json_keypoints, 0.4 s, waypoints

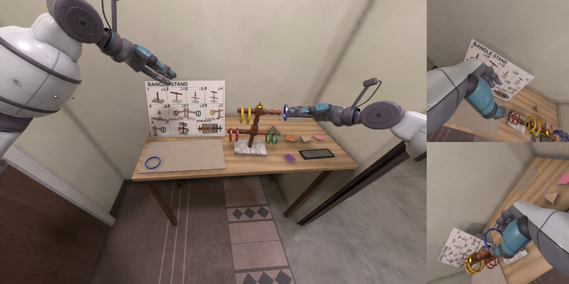R 769 -284 229, 21 96 -21, 80 -29 -53, 47, tips 21 23 153, 33 88 154, 9 93 155. L 759 208 365, 15 -80 -58, -74 -47 47, 68, tips 22 -14 153, 33 -103 154, 9 -102 155. Base. Camera 230 6 554, 72 5 -70, 7 -100 0
{"right": {"points": [744.0, -398.8, 253.8, 742.0, -274.5, 246.4, 795.5, -293.7, 211.3], "thumb": [20.8, 23.3, 153.3], "index": [33.3, 88.1, 154.4], "middle": [9.3, 93.0, 154.7]}, "left": {"points": [741.9, 304.2, 434.1, 726.5, 186.9, 385.7, 792.1, 228.4, 344.2], "thumb": [21.6, -14.0, 153.0], "index": [33.2, -102.7, 154.2], "middle": [9.3, -102.3, 154.7]}, "base": [0.0, 0.0, 0.000]}

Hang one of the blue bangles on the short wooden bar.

{"right": {"points": [761.2, -375.8, 243.6, 753.4, -253.3, 245.2, 796.4, -261.2, 217.4], "thumb": [21.9, 36.1, 151.3], "index": [32.4, 82.3, 153.3], "middle": [9.2, 85.8, 153.0]}, "left": {"points": [741.8, 304.2, 434.1, 726.4, 186.9, 385.7, 791.9, 228.4, 344.3], "thumb": [21.7, -14.2, 153.0], "index": [33.2, -102.6, 154.2], "middle": [9.3, -102.7, 154.6]}}
